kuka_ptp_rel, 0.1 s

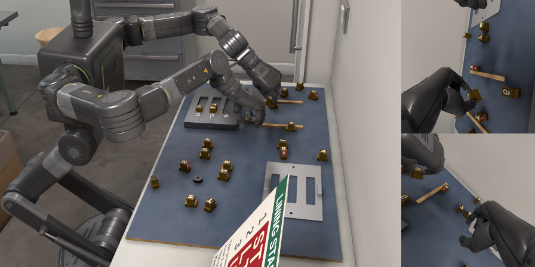R joints 110 41 -96 103 71 -69 57, 554 -137 987, 0 0 -100, 99 16 0, 17, tips 15 24 124, 15 69 126, 7 44 74, -10 40 66, -22 40 60. L joints 99 23 -87 90 55 -75 23, 603 63 965, 24 39 -89, -79 61 6, 7, tips 15 -31 125, 16 -61 125, 6 -45 63, -10 -43 56, -22 -42 51. Torso joints 234. Base. Camera 639 -1216 1670, -18 82 -55, 98 18 -5

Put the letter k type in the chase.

R: PTP_REL {A1 -0.26, A2 -4.03, A3 -0.07, A4 -4.34, A5 -0.28, A6 -0.32, A7 0.80}
R: GRIP(17.0)
L: PTP_REL {A1 1.06, A2 0.06, A3 -0.59, A4 4.11, A5 0.89, A6 -5.44, A7 7.49}
L: GRIP(0.0)
